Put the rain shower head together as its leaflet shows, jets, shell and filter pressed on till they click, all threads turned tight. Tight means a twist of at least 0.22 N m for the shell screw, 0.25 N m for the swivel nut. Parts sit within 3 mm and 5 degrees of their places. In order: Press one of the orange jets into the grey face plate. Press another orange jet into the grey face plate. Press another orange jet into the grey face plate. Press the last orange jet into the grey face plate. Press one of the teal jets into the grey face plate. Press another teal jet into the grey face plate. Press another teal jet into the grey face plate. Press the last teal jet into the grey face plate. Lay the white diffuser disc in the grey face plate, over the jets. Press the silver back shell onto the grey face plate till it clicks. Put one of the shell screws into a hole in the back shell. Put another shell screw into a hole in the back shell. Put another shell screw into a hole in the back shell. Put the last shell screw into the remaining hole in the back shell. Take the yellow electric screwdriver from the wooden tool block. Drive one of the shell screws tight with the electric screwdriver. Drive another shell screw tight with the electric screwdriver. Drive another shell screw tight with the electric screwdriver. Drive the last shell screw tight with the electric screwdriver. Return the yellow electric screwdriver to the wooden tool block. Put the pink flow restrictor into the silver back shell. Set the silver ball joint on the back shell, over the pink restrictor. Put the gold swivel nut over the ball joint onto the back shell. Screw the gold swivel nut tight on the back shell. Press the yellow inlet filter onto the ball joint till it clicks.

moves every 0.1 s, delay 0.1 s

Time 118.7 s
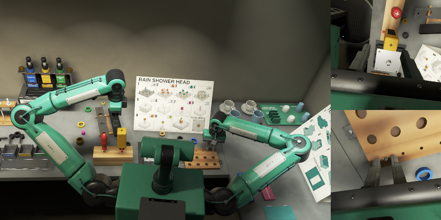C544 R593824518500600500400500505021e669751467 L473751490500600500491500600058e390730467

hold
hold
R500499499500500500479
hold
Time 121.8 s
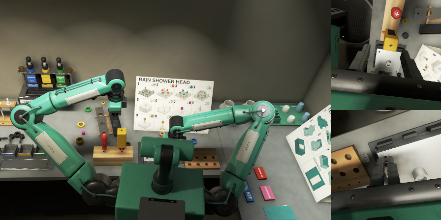C544 R541812494500600500400500505007e628726490 L473751490500600500491500600058e390730467

R501504501
R500503500
R500503500
hold
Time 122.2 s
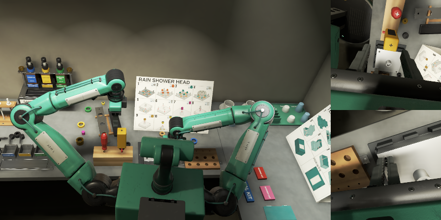C544 R541813494500600500400500505007e628727490 L473751490500600500491500600058e390730467

hold
R501501499
R501499499
R501496499
R500493499
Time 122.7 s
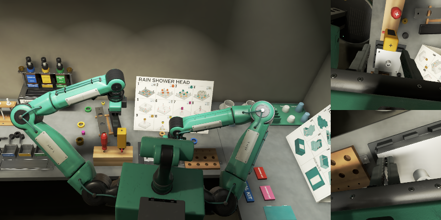C544 R541812494500600500400500505007e628727490 L473751490500600500491500600058e390730467

R500494499
hold
hold
R501502498
R501504498
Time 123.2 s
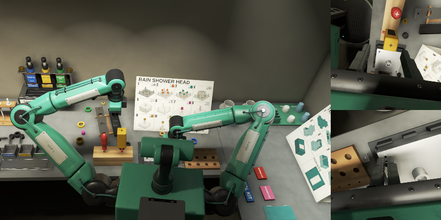C544 R541811494500600500400500505007e628727490 L473751490500600500491500600058e390730467

R501505499
R501504501
R501503500
R500503499
